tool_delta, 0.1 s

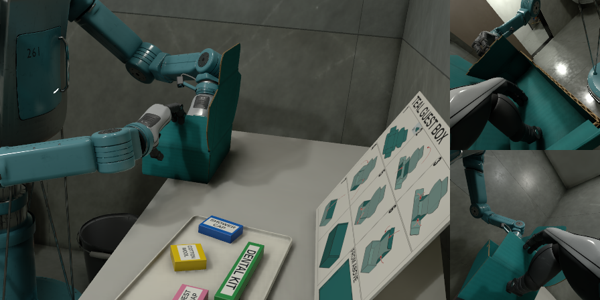R -97 356 1041, 27 63 73, 32 -78 54, 73, tips 15 3 125, 21 92 125, 4 91 125. L -44 440 1195, 1 100 0, 17 0 98, 60, tips 16 -9 124, 21 -84 125, 4 -82 125. Camera 456, 2 34 94, 100 -7 0

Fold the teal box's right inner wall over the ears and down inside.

R494500512500504493499t500500500i500499500m500500500 L502504519498501500485t499494500i500503500m500501500
